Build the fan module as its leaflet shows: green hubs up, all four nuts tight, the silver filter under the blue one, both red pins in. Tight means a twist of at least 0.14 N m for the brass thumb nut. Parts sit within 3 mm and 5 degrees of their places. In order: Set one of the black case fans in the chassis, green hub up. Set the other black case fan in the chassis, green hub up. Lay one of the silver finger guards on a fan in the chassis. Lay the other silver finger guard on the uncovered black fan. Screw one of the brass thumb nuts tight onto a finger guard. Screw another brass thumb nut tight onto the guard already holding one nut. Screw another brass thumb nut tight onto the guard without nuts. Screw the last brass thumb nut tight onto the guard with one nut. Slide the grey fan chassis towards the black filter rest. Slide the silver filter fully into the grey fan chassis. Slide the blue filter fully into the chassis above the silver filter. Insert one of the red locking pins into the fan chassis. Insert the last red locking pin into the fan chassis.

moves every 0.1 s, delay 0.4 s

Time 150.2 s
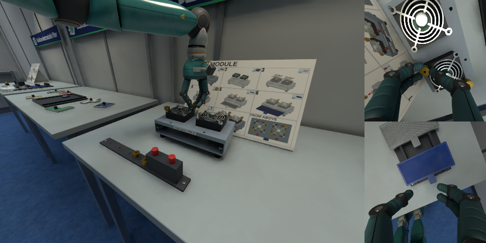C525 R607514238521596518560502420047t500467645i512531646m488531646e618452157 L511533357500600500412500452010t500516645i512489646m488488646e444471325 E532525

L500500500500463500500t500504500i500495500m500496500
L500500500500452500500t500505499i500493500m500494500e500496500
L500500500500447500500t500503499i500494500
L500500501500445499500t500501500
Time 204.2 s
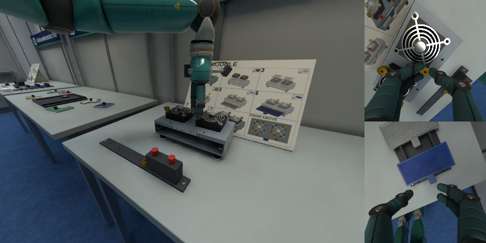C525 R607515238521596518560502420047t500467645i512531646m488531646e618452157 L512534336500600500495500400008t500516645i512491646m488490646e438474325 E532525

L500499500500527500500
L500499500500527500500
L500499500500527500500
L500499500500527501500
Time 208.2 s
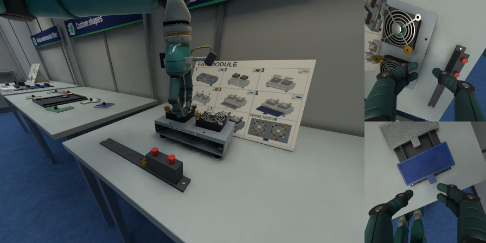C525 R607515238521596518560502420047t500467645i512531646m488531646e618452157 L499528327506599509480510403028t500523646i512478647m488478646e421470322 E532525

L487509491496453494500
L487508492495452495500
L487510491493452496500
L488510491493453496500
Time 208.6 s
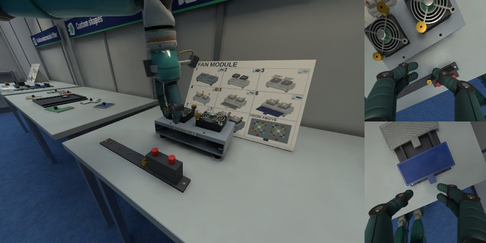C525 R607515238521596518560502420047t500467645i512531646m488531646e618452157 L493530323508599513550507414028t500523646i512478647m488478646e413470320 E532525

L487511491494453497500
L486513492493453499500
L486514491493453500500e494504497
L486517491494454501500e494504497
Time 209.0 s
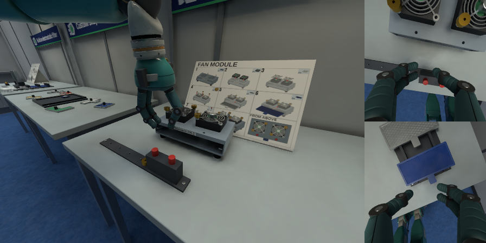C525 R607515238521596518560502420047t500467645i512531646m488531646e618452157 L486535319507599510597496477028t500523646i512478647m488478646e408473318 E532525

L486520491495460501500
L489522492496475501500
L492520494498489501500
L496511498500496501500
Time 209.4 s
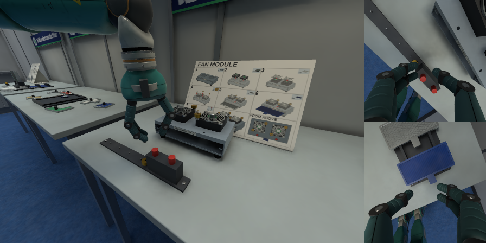C525 R607515238521596518560502420047t500467645i512531646m488531646e618452157 L481540315503600505592495538028t500523646i512478647m488478646e405474316 E532525

L499504499500499500500
hold
L500500500
hold
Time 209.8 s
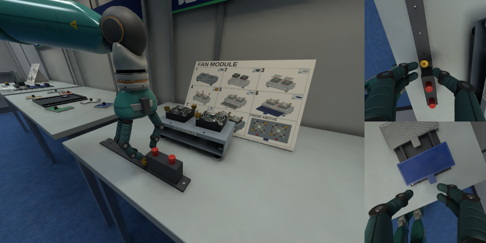C525 R607514238521596518560502420047t500467645i512531646m488531646e618452157 L476549312500600500570500572028t500523646i512478647m488478646e402478315 E532525

hold
L500505500500503500500
L500510500500505501500
L500513500500505501500
L501512501500503500500
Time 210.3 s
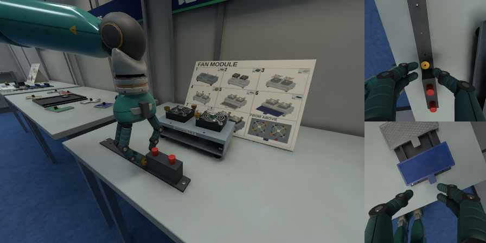C525 R607514238521596518560502420047t500467645i512531646m488531646e618452157 L476550311500600500569500572028t500523646i512478647m488478646e402478314 E532525

L500511501
L500510500
L500506499
hold
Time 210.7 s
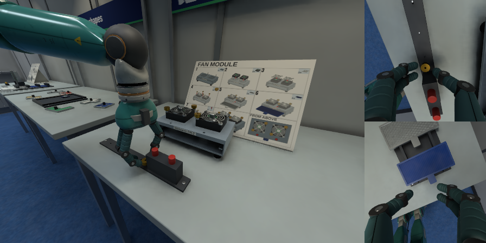C525 R607514238521596518560502420047t500467645i512531646m488531646e618452157 L476554311499600500573500568028t500523646i512478647m488478646e403481315 E532525

hold
hold
Lt500495500i500505500m500504500
hold
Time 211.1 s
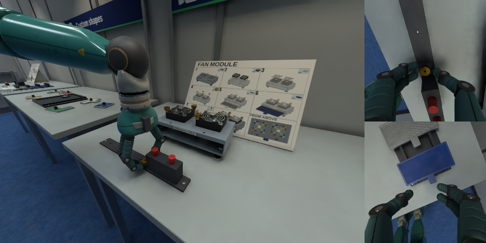C525 R607514238521596518560502420047t500467645i512531646m488531646e618452157 L476557311500600500574500568028t500523646i512478647m488478646e403483314 E532525

Lt500495500i500505500m500504500
Lt500495500i500505500m500505500
Lt500495500i500505500
Lt500495500i500505500m500505500
Lt500500499i500501500m500505500
Lm500505500
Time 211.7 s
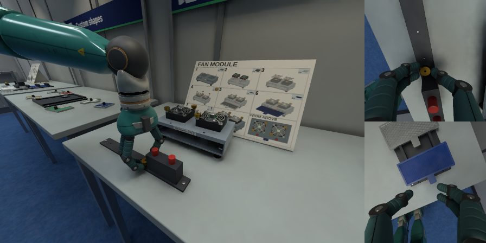C525 R607514238521596518560502420047t500467645i512531646m488531646e618452157 L476557311500600500574500568019t500518646i512483647m488482646e403483314 E532525

Lt500497499i500503499m500501500
Lt500491498i500506498m500502499
hold
Lt500491497i500507498m500504498
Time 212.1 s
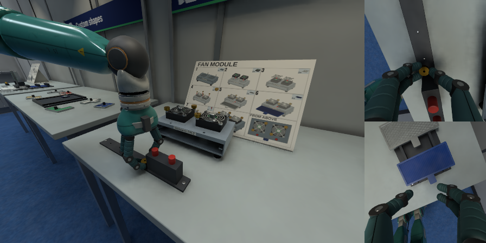C525 R607514238521596518560502420047t500467645i512531646m488531646e618452157 L476557311500600500574500568013t500515646i512485647m488486647e403483314 E532525

L500498500m500506497
L500494500i500508497
L500491500m500505498
L500490500
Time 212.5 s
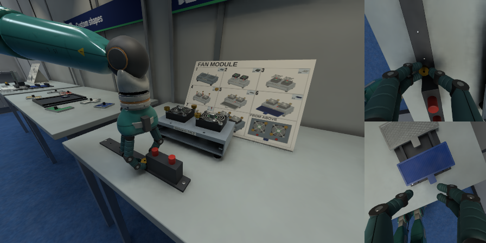C525 R607514238521596518560502420047t500467645i512531646m488531646e618452157 L476557311500600500574500568011t500514646i512486647m488487647e403483314 E532525

L500490500
L500490500
L501489501
L501488501
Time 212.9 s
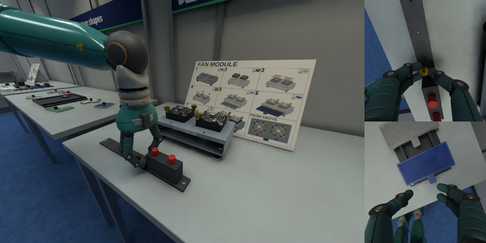C525 R607514238521596518560502420047t500467645i512531646m488531646e618452157 L476555311500600500574500568010t500514646i512486647m488487646e403481314 E532525

L506482503501496499500
L514472507503487497500
L522467510506476493500
L527470512507468490500e511492506
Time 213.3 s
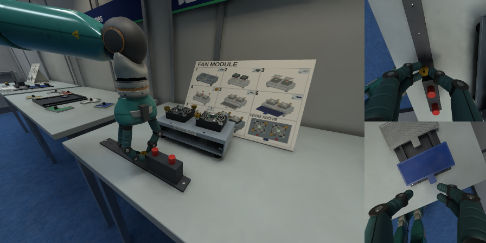C525 R607514238521596518560502420047t500467645i512531646m488531646e618452157 L476550312500600500574500568010t500514646i512486647m488487646e403479315 E532525

L529475514507463488500
L529479515506460486500t500492497m500506498
L530484515503459485500t500491497i500508497
L531487515500458485500t500490496i500509497m500507498
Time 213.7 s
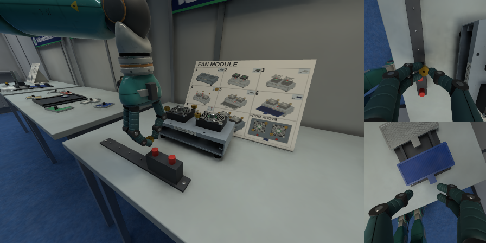C525 R607514238521596518560502420047t500467645i512531646m488531646e618452157 L482539314505600506559493581010t500514646i512486647m488487646e405476316 E532525

L532489516496457487500t500489495i500510496m500507497
L533490517493456489500
L533493517490457492500t500490496e539507508
L534494518487458496500
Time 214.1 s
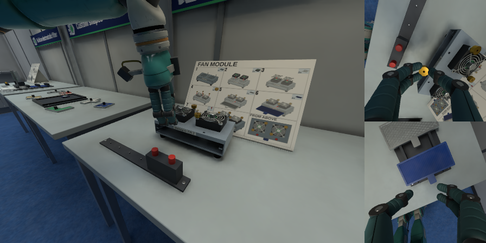C525 R607514238521596518560502420047t500467645i512531646m488531646e618452157 L497529322517596521494479598010t500514646i512486647m488487646e414478320 E532525

L535495519485459499500
L536498519485460502500
L538500520487464504500
L540504521489468505500
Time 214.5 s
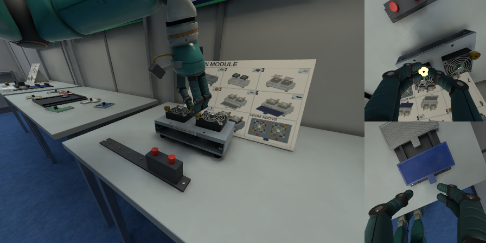C525 R607514238521596518560502420047t500467645i512531646m488531646e618452157 L511525330516596521433495574009t500513645i512486647m488487646e431482323 E532525

L535507519492476504500
L523511513497489502500
L512511508500497501500
L505506504
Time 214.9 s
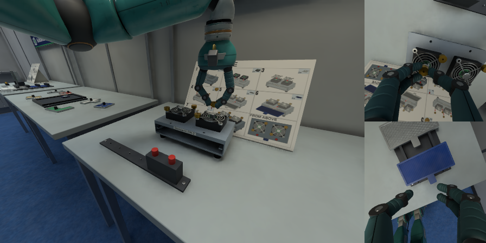C525 R607515238521596518560502420047t500467645i512531646m488531646e618452157 L525525337505600507405503532009t500513645i512486647m488487646e450482324 E532525

L502501502
hold
hold
hold
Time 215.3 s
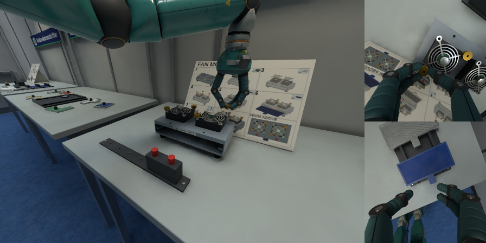C525 R607515238521596518560502420047t500467645i512531646m488531646e618452157 L536529342499600499401499510009t500513645i512486647m488487646e466481320 E532525

hold
hold
L500501499500498499500
L499503498500492499500
L499504499500489500500
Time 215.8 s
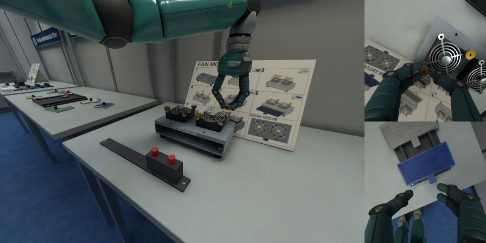C525 R607515238521596518560502420047t500467645i512531646m488531646e618452157 L537529343500600500401500510009t500513645i512486647m488487646e466481320 E532525

L499505499500491500500
L499505499500494500500
L499505499
L500505500
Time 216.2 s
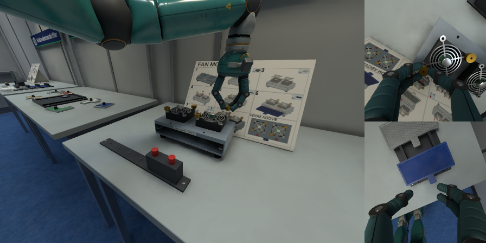C525 R607515238521596518560502420047t500467645i512531646m488531646e618452157 L536530342500600500400500503009t500513645i512486647m488487646e466482320 E532525

L500505500
L500504500
hold
hold
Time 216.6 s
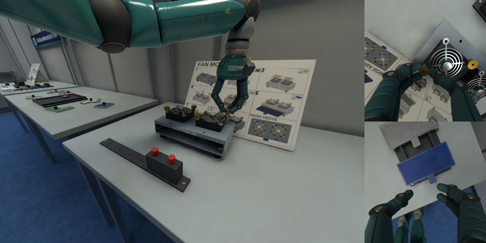C525 R607515238521596518560502420047t500467645i512531646m488531646e618452157 L536532342500600500400500495009t500513645i512486647m488487646e465483320 E532525

L500502500500508500500
L500501500500518500500
L500501501500534501500
L501501501500548501500
L501501501500555501500
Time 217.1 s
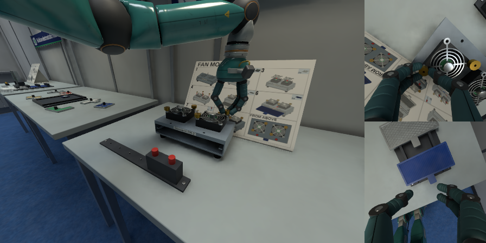C525 R607515238521596518560502420047t500467645i512531646m488531646e618452157 L536533342500600500400500495009t500513645i512486647m488487646e465484320 E532525

L501501501500556500500
L501501501500555500500
L501501501500556501500
L501501501500556501500
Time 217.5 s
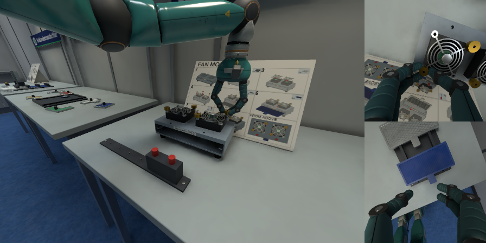C525 R607515238521596518560502420047t500467645i512531646m488531646e618452157 L536533342500600500409500541009t500513645i512486647m488487646e465483320 E532525

L502501500500555501500
L502501500500555500500
L502501500500556500500
L501501500500556500500
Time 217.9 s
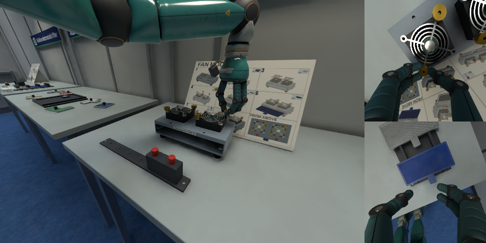C525 R607515238521596518560502420047t500467645i512531646m488531646e618452157 L537533343500600500470500595009t500513645i512486647m488487646e466480321 E532525

L501501500500555500500
L501501499500555500500
L501501499501556500500
L501501499501556500500
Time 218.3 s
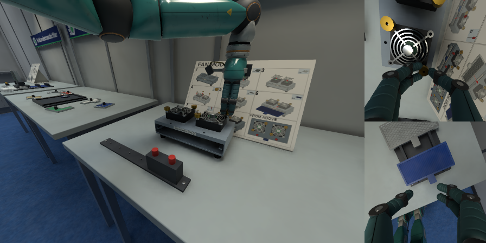C525 R607515238521596518560502420047t500467645i512531646m488531646e618452157 L538533343500600500550500586009t500513645i512486647m488487646e466478321 E532525

L501501499500555500500
L500501499500555501500
L500501499500555501500
L500501499500556500500
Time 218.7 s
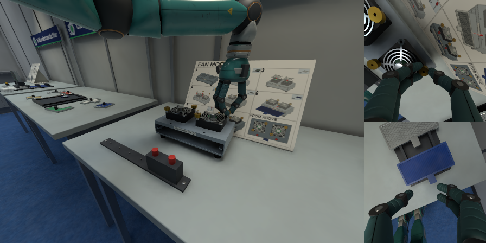C525 R607515238521596518560502420047t500467645i512531646m488531646e618452157 L538533342500600500598500520009t500513645i512486647m488487646e466477321 E532525

L500501499500556500500
L499501500500555500500e498502500
L499501500500555500500
L499501500500556500500
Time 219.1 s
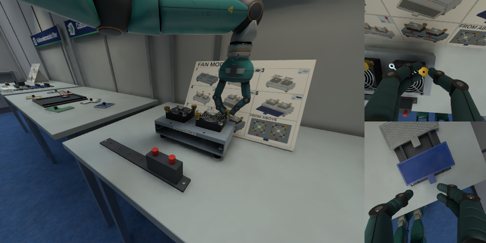C525 R607515238521596518560502420047t500467645i512531646m488531646e618452157 L538533341499600500581501442009t500513645i512486647m488487646e466476321 E532525

L499501500500556501500
L500501500500555501500
L500501501500555501500
L499501501500556500500
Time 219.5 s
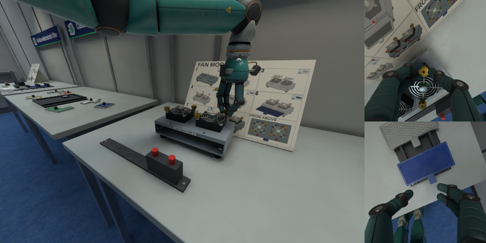C525 R607515238521596518560502420047t500467645i512531646m488531646e618453157 L537534341500600500501500400009t500513645i512486647m488487646e465476321 E532525

L499501501500552500500
L500501501500532501500
L500501500500511501500t500491496m500506498
L500501500500502500500t500490496i500510496
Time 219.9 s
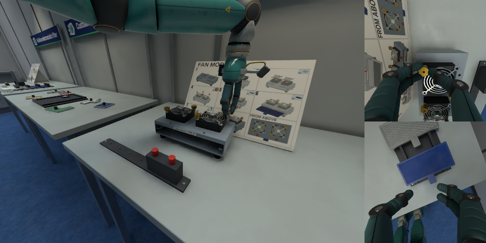C525 R607515238521596518560502420047t500467645i512531646m488531646e618453157 L536534341500600500427500432009t500513645i512486646m488487646e464475322 E532525

Lm500507498
Lt500492497i500508497m500505498
L500501500500499500500t500497499i500503499m500502499
L500501500500496500500t500501500i500499500m500499500
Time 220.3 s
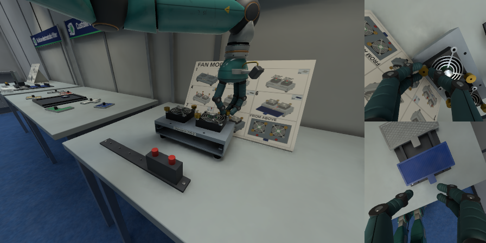C525 R607515238521596518560502420047t500467645i512531646m488531646e618453157 L536534342500600500406500465009t500513645i512486646m488487646e464474322 E532525

L500501500499487500500t500502500i500498500m500498500
L500501499499477500500t500503500i500497500m500497500
L501500499500463500500t500504500i500496500m500496500
L501500499501451500500t500506500i500494500m500493500
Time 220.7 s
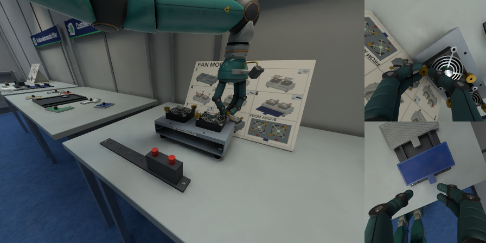C525 R607515238521596518560502420047t500467645i512531646m488531646e618453157 L536534342500600500406500465010t500514646i512486647m488487646e464474322 E532525

L501499500500446499500
L501499500500446499500i500498500m500497501
L501499500500446500500
L501500500500446500500
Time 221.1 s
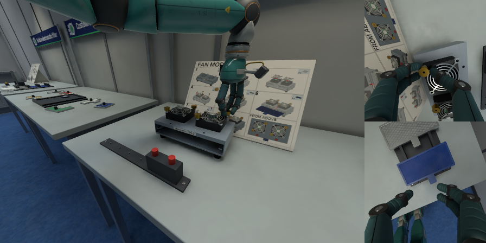C525 R607515238521596518560502420047t500467645i512531646m488531646e618453157 L536534341500600500430500429018t500518646i512482647m488483646e464475322 E532525

L501500500500446499500m500501500
L500500500500445499500
L500500501500445500500
L500500501500446500500e501506500
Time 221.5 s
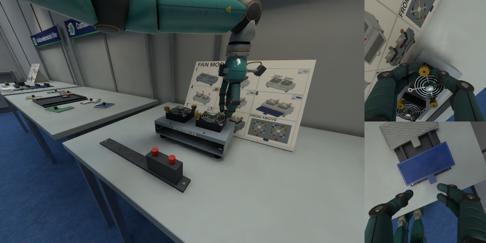C525 R607515238521596518560502420047t500467645i512531646m488531646e618453157 L537533341500600500504500400026t500522646i512479647m488478647e465475321 E532525

L501500500500446499500
L500501500500445499500
L500499501500445500500
L500500500500446500500
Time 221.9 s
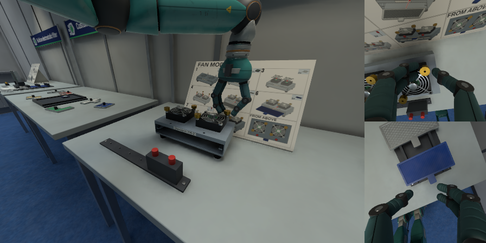C525 R607515238521596518560502420047t500467645i512531646m488531646e618453157 L537533342500600500576500435026t500522646i512479647m488479647e465475321 E532525

L500501500500446500500
L500501500500446499500
L500500500500446499500
L499500500500445500500
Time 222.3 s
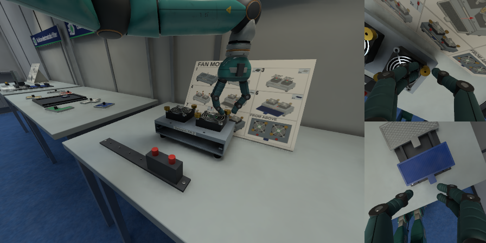C525 R607514238521596518560502420047t500467645i512531646m488531646e618452157 L537533342500600500599500511026t500522646i512479647m488479647e465477321 E532525

L500500500500445500500
L500500500500446500500
L500500500500446499500
L500500500500445499500
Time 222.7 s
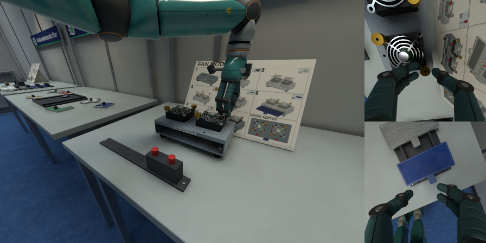C525 R607514238521596518560502420047t500467645i512531646m488531646e618452157 L537533342500600500551500586026t500522646i512479647m488479647e465479321 E532525

L500500500500445500500
L500501500500446500500
L500501500500446499500
L500500500500446499500
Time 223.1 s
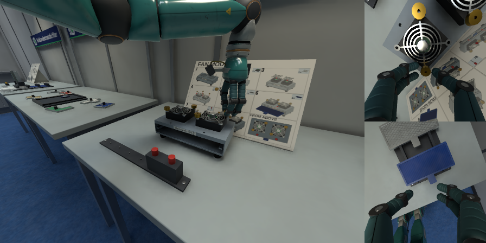C525 R607514238521596518560502420047t500467645i512531646m488531646e618452157 L537533342500600500482500598026t500522646i512479647m488479647e465479321 E532525

L500500500500446500500
L500500500500449500500
L500500499500468499500
L500500500500488499500
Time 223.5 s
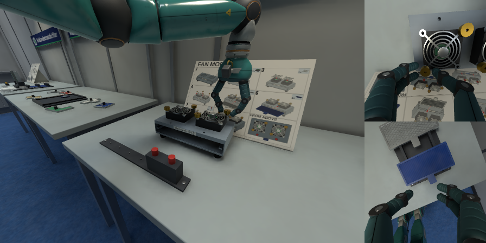C525 R607514238521596518560502420047t500467645i512531646m488531646e618452157 L537533342500600500416500554026t500522646i512479647m488479647e465481321 E532525

L500500501500498500500
L500500500
Lt500495500i500504500m500505500
Li500505500
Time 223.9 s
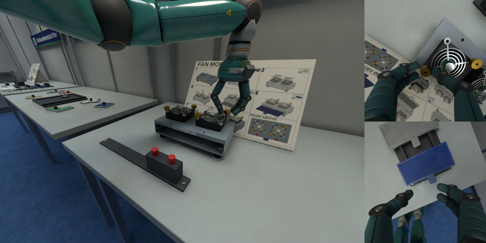C525 R607514238521596518560502420047t500467645i512531646m488531646e618452157 L537533342500600500400500498026t500522646i512479647m488479647e466482320 E532525

Lt500495500i500505500m500506500
Lt500499500i500505500m500506500
L500500500500501500500i500505500m500506500
Li500505500m500506500
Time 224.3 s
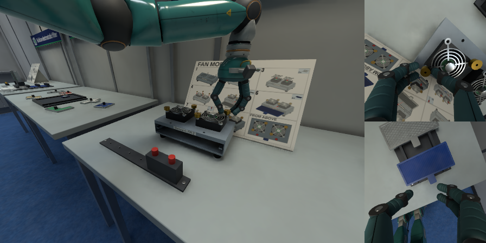C525 R607514238521596518560502420047t500467645i512531646m488531646e618452157 L537533342500600500400500498021t500520646i512481647m488481647e466482320 E532525

L500500500500501500500i500505500m500501499
L500500500500502500500i500505500m500500499
L500500500500504500500t500496498i500502499m500505498
L500500500500508500500t500492497i500504498m500508498
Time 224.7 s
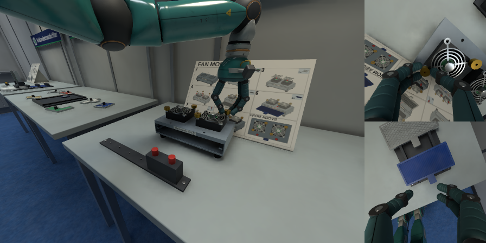C525 R607514238521596518560502420047t500467645i512531646m488531646e618452157 L537533342500600500400500499015t500518646i512487647m488486647e466482320 E532525

L500500500500516500500t500490496i500505497m500509497
L500500500500532500500t500491497
L500500500500547501500m500507498e501499499
L500500500500553501500
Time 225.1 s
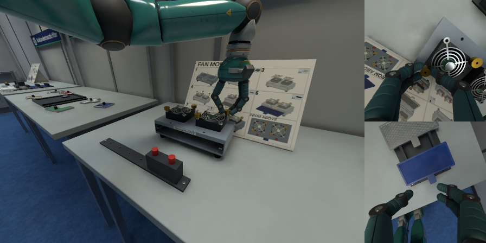C525 R607514238521596518560502420047t500467645i512531646m488531646e618452157 L537533342500600500400500504013t500518646i512489647m488487647e466482320 E532525

L500500500500555500500
L500500500500555500500
L501500500500555501500
L501500500500555501500t500491497m500508497
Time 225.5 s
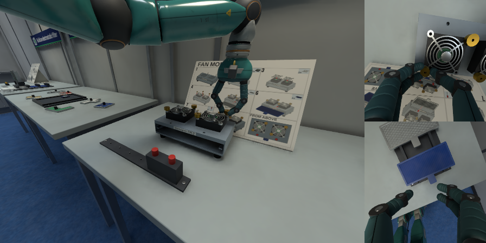C525 R607514238521596518560502420047t500467645i512531646m488531646e618452157 L537533342500600500416500555011t500517645i512490646m488488647e466482320 E532525

L501500500500555500500i500505498
L500500500500555500500t500490497i500506498
L500500500500555501500
L500500500500555501500t500490496
